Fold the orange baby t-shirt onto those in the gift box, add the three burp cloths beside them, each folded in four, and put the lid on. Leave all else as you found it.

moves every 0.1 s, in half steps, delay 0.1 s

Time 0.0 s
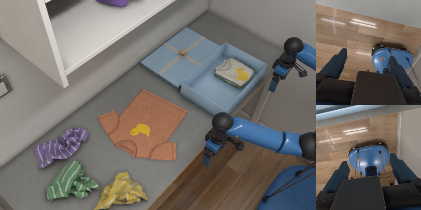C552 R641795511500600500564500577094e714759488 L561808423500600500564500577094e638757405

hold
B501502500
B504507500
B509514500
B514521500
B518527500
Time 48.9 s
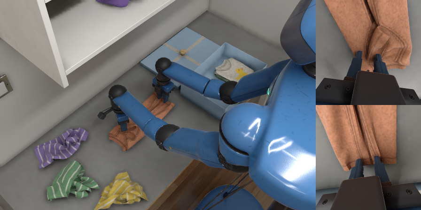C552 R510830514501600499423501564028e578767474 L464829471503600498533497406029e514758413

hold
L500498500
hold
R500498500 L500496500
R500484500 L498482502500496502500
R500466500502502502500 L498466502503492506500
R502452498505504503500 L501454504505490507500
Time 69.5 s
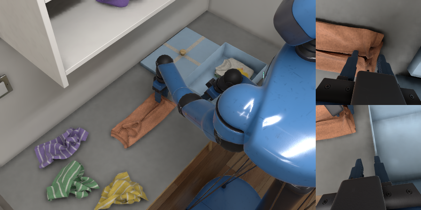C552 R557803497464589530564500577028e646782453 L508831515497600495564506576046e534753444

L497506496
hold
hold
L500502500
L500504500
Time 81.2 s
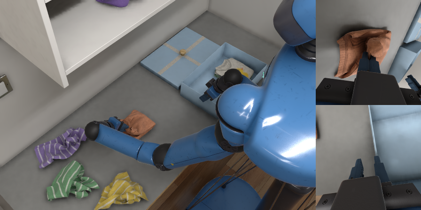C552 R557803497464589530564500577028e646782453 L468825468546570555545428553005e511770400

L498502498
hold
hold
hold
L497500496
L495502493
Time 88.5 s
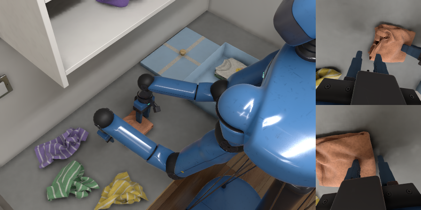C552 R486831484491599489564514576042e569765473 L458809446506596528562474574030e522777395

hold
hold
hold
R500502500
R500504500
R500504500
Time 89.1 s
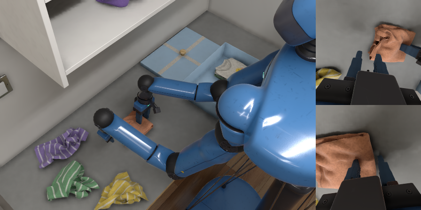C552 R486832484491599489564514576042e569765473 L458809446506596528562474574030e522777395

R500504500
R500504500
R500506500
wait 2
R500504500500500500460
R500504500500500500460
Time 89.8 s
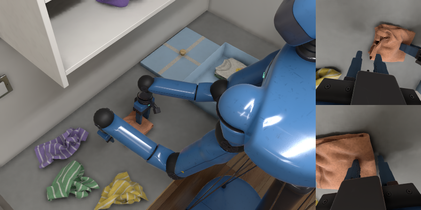C552 R486832484491599489564515576042e568765473 L458809446506596528562474574030e522777395

R500504500502500500460
R500504500502500498462
R502506500
hold
hold
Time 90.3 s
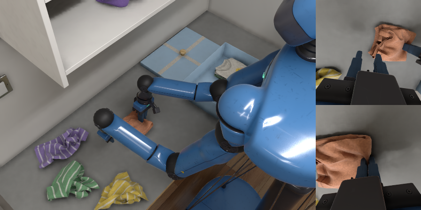C552 R485832484491599489563515576006e568764473 L458809445506596528562474574030e522777395

hold
hold
R504510501
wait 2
R502498500
R506494499502500498500
R506486499504500497500
R504474499506500497500
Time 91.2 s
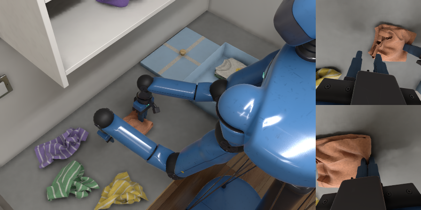C552 R486831484492599490564513576006e569765473 L458809446506596528562474574030e522777395

R502466498506500497500
R501464494506500497500
R499466492508500499500
R497470492508500501500
R497478492506500501500
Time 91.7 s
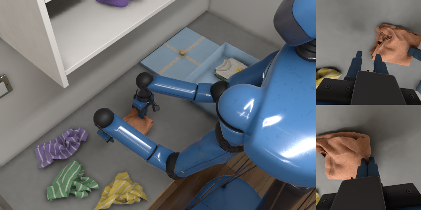C552 R486822483493600496564507577006e568765471 L458809446506596528562474574030e522777395

R497484494506500501500
R499490496
hold
hold
hold
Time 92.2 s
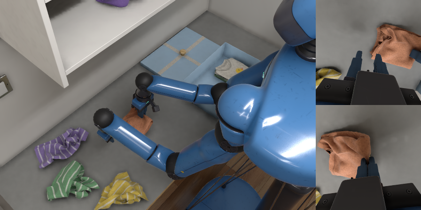C552 R485819482493600499564505577006e568765470 L458809446506596528562474574030e522777395

hold
R500498500
R500492500e498492500 L502492500e502494500
R500480500e498480500 L502480500e502480500
R500466500e500466500 L500468500e500466500
R502456500e500458500 L500456500e500460500
R502446500e498456500 L500446500e498456500
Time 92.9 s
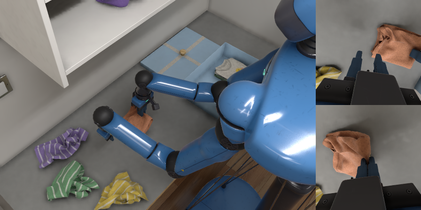C552 R485814482493600499564505577006e568759470 L458804446506596528562474574030e522771395

R500448500e498456500 L502448500e498458500
R500456500e498458500 L500456500e500460500
R502462500e500460500 L500462500e500460500
R500458500e500458500 L500458500e500458500
R500456500e500458500 L500458500e500458500
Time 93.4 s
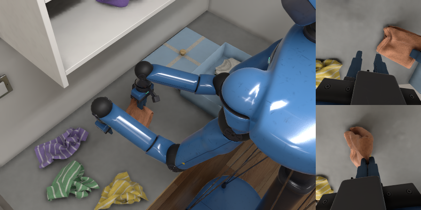C552 R485801482493600499564505577006e568747470 L458791446506596528562474574030e522759395

R502460500e500458500 L500460500e500460500
R502460500e500460500 L502460500e502460500
R500458500e498458500 L502458500e500460500
R500458500e498458500 L500458500e500460500
R500462500e500458500 L500462500e500460500
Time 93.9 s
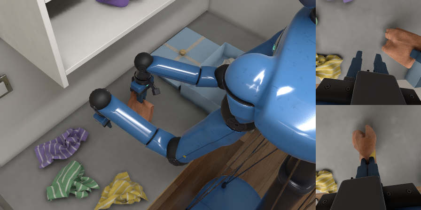C552 R485789482493600499564505577006e568736470 L458779446506596528562474574030e522748395

R500470500e500460500 L500470500e504460497
R500484500e500474500 L500484500e504474497
hold
hold
hold
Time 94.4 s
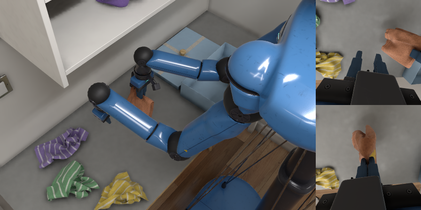C552 R485784482493600499564505577006e568730470 L458774446506596528562474574030e522742395

hold
hold
hold
R511490504502498502500
R521480512504496501500 L502498500
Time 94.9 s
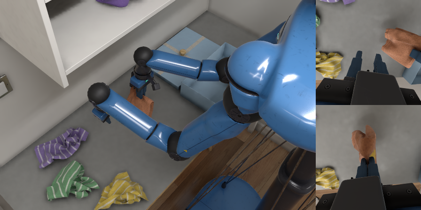C552 R485784482493600500564505577006e569731470 L458774446506596528562474574030e522742395

R530474521507492503500 L502498500
R535468526509490504500
R542466531509488502500
R547464534511486502500
R549466536511484504500
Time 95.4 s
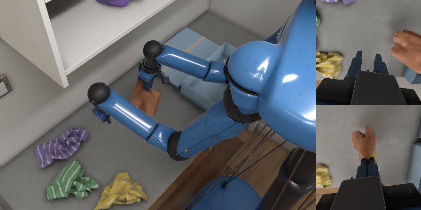C552 R495776489489599506556501583006e579737470 L458774446506596528562474574030e522742395

R549470536511484502500
R549474536511484502500
R549478536511482502500
R552484537511482502500
R552488537510480500500
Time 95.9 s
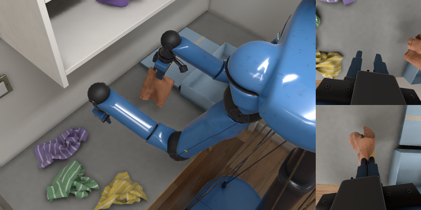C552 R508769499484598514542494590006e590743471 L458774446506596528562474574030e522742395

R554488537510480500500
R556488537511480502500
R556490537513478502500
R556490539512476500500
R556490539512476500500
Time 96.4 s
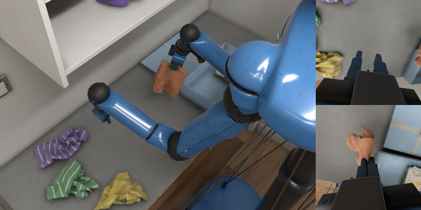C552 R522766508479596519526486596006e600746471 L458774446506596528562474574030e522742395

R556492539512476500500
R556494539512476500500
R556494540510476498500
R554494541510476498500
R550496542508476499500
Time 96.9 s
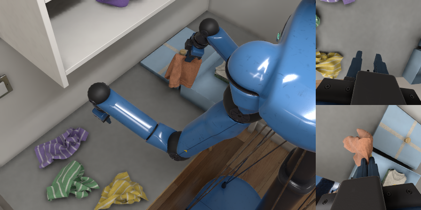C552 R537764519474594524503476597006e611749469 L458774446506596528562474574030e522742395

R551498544508476497500
R549498546508476497500
R549500546505476495500
R549500546505476493500
R549502548505476493500
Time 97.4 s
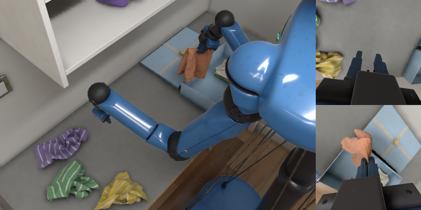C552 R551763532471593523480470593006e617750469 L458774446506596528562474574030e522742395

R549504548505476493500
R549504548504474491500
R550502550504474491500
R550504550504476491500
R549506548504476489500
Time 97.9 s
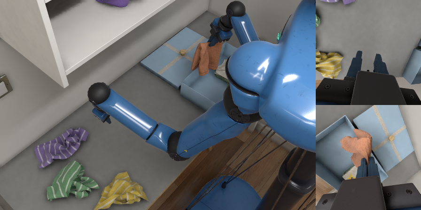C552 R565764545472594520457469585006e617749474 L458774446506596528562474574030e522742395

R548508548504478489500
R545508547504480489500
R545508547504480489500
R543510545502482489500
R541518543500486488500
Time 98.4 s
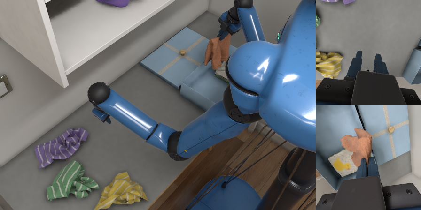C552 R579767560478596517436472571006e617747484 L458774446506596528562474574030e522742395

R536528540498488488500
R531534537495488487500
R528536531494490487500
R523532524492494489500
R516524519495496493500
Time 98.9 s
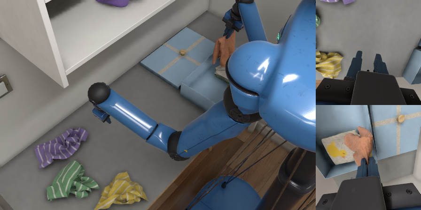C552 R587775569486598512426482565006e616745490 L458774446506596528562474574030e522742395

R508512509
R502502502500498498500
hold
hold
hold
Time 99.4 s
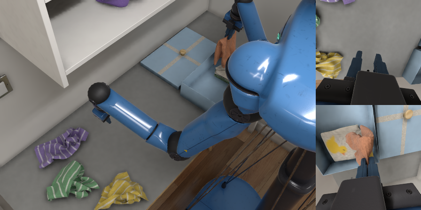C552 R589778572490599509424486564006e616744493 L458774446506596528562474574030e522742395

hold
hold
R493500505
R486500513
R481502516
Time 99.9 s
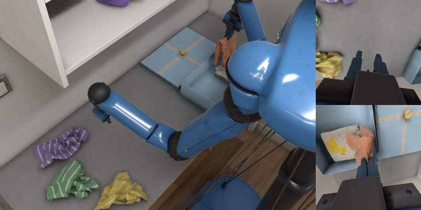C552 R588778573490599509424486564006e615743495 L458774446506596528562474574030e522742395

R481506518
R483510515500500498500
R488514510
R494520503498500498500
R504524497498500498500
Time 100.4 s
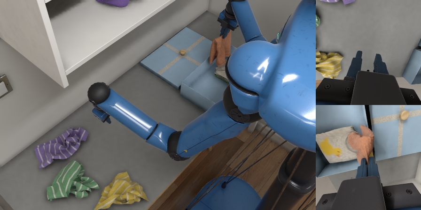C552 R584781577491599508424488564006e613742498 L458774446506596528562474574030e522742395

R511520492500498498500
R516514487499498496500
R521506482
R524504477498500498500
R526506477498500498500
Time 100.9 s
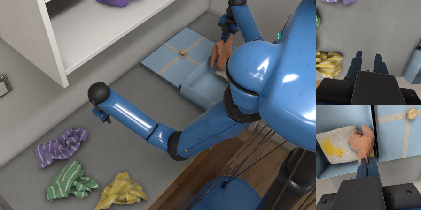C552 R587786573493600507424490564006e615744494 L458774446506596528562474574030e522742395

R525508479498500498500
R525510481497500496500
R523510482497500496500
R521510482497500496500
R521512482
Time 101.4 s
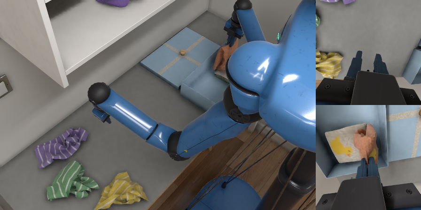C552 R593788568495600505424493564006e617745490 L458774446506596528562474574030e522742395

R521514482498500498500
R521514482498500498500
R519514484497500496500
R519518484
R517520485
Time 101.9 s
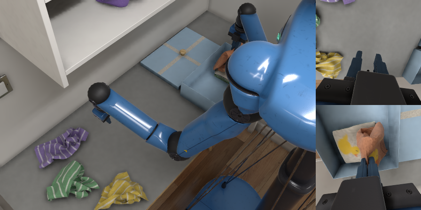C552 R599792564497600503424496564006e619747485 L458774446506596528562474574030e522742395

R517518485498500498500
R516518485
R514518487
R512514490500500498500
R509510492
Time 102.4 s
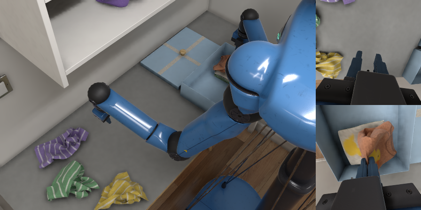C552 R604797560498600501424497564006e621748480 L458774446506596528562474574030e522742395

R504506497
hold
hold
R504502497
R509506492500498498500
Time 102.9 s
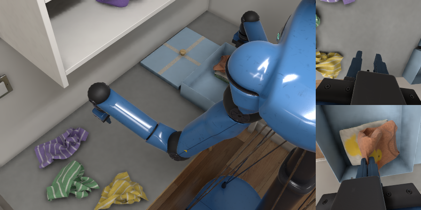C552 R605799559498600501424498565006e621748480 L458774446506596528562474574030e522742395

R512512490
R514514487498500498500
R517518485
R517520485
R517520485
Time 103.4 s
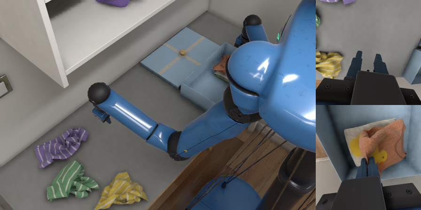C552 R609803555500600500423500564006e622749476 L458774446506596528562474574030e522742395

R517520485500500498500
R517520485
R516520487
R516522487
R516522485
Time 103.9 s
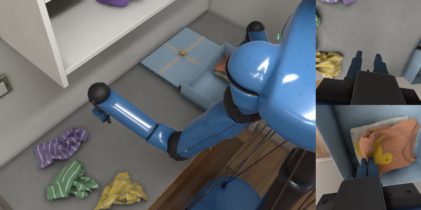C552 R613809552500600500423500564006e623749473 L458774446506596528562474574030e522742395

R516522487
R516522489
R514522487
R512520488
R509516492
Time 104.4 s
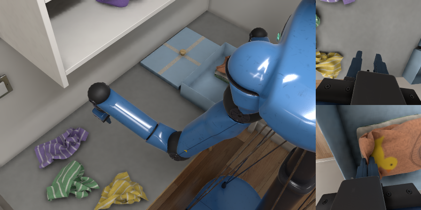C552 R617815548500600500423500564006e624750469 L458774446506596528562474574030e522742395

R507512495
hold
hold
hold
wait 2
R500500500505500507500
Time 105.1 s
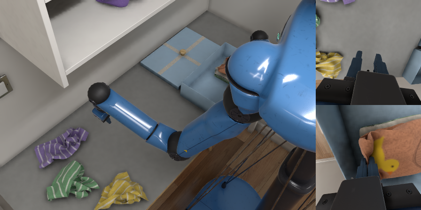C552 R618817547500600500423500564006e624750468 L458774446506596528562474574030e522742395

R500502500513500516500
R500504500516500519500
R500502502518500519500
R498502500518498519500
R498502500516498519500
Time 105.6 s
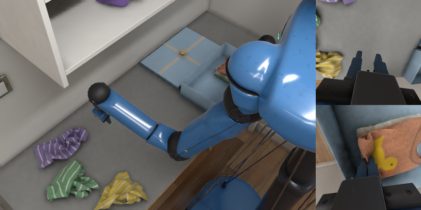C552 R618817548485598513425480563006e625750462 L458774446506596528562474574030e522742395

R498500502516500519500
R498500502515500517500
R500500500510500510500
R500500500
hold
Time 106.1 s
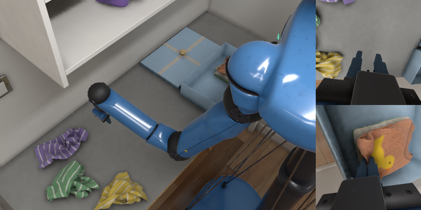C552 R618817548472593524429463559006e624750456 L458774446506596528562474574030e522742395

hold
R498500502493500493518
R496498503487500486500
R498494502485500483500
R502492500485500483500
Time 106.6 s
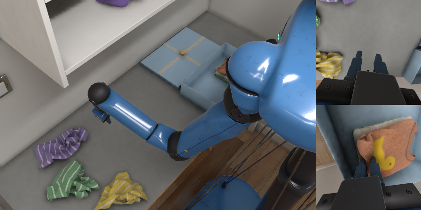C552 R617817548478596518426472561019e625750458 L458774446506596528562474574030e522742395

R504488497485500483500
R504488497485500483500
R504492497490500490500
hold
hold
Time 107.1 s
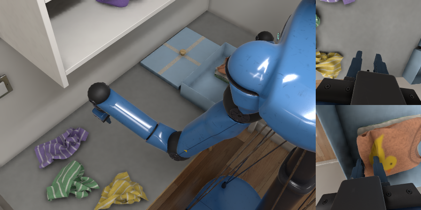C552 R618815548491599506424489564024e625750464 L458774446506596528562474574030e522742395

hold
R502490498500500498500
R503482495
R503474495500500498500
R505466495499502496500
R501460496
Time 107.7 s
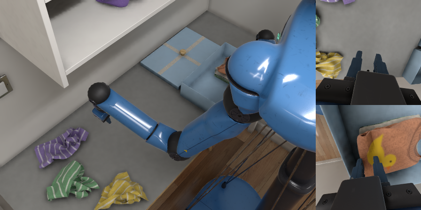C552 R619810547493600506424491564024e625750463 L458774446506596528562474574030e522742395

R497458496500502500500
R496456499500504502500
R494456499501506504500
R492460499501508504500
R492466499501508504500
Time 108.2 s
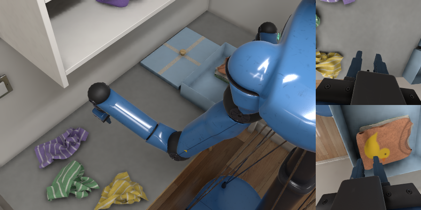C552 R618800546493599507426490566024e625750463 L458774446506596528562474574030e522742395

R492472501503506506500
R492478503503506504500
R496488501
hold
R500500500500500502500
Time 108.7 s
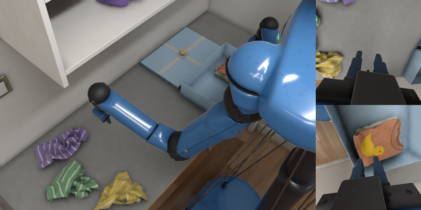C552 R616793546490599509430487570024e625750463 L458774446506596528562474574030e522742395

hold
hold
R490496490500504500536 L502502489500500502540
R478494480500510502500 L504504477498500502540
R466492470499514506500 L506508464494500503540
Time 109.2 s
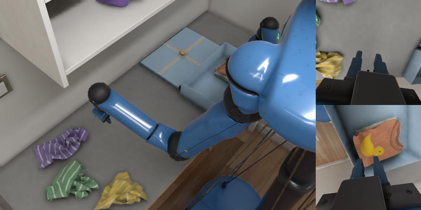C552 R615793546489599509431486571024e625750462 L458774445505596528562475574030e523743394

R456492461499518508500 L506510456493500505540
R451490456499520508500 L509512452493500505540
R446490451499522508500 L511512449493502505538
R444490451498524509500 L511514447492502503500
R442492452498524509500 L509514448492500503500
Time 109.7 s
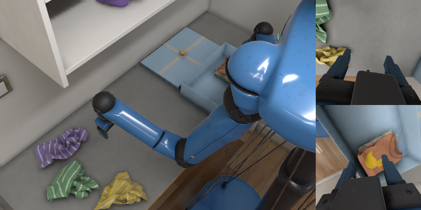C552 R602790534485598511448482583060e628750450 L461777432501598522564483575092e530746389

R442494452499524506500 L509514450493500505500
R445494453499524506500 L509516452492500503500
R445494453499524506500 L510514453492500503500
R443496454497526507500 L510514453494500503500
R443496454497526507500 L510516453494500503500
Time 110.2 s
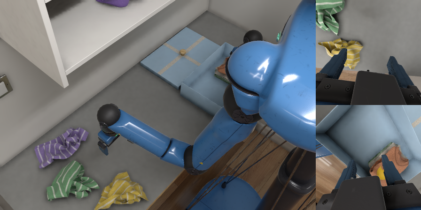C552 R586788520482597514470481593060e635748444 L463781418497599515564490576094e537748384

R445498453497524505500 L508516454494500501500
R443498454497524505500 L508516458494500501500
R443500454497526505500 L508516458494500501500
R443500454497526505500 L508516458494500501500
R443500454496526503500 L509516460494500501500
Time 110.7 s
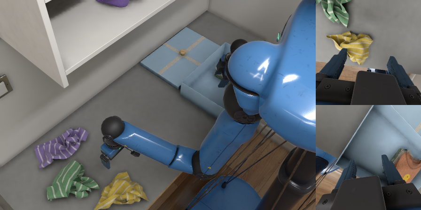C552 R572788509482597516492482598060e640748447 L466786407496599511564494576094e542749381

R443502456494528503500 L509518460494500499500
R441504456493528505500 L509518460
R441502454493528505500 L507518462496500499500
R443504454492528503500 L508518464494500499500
R441504454492530503500 L510518464493500497500
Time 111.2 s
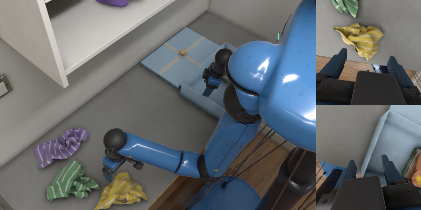C552 R554789494484597516521487597060e635750457 L468791395497600506564497577094e547750379

R441504454493530505500 L510518464493500497500
R445504457493528505500 L506518466495500497500
R453506464492524503500 L505516473495500497500
R462504470492518503500 L506512479
R472502479494514503500 L505510485498500498500
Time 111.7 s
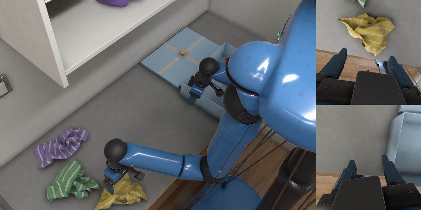C552 R540790483485598515545494589060e625750461 L470796386500600501564499577094e549750378

R486502488496508503500 L502504491
L502500498
hold
R500498502500500500500
hold
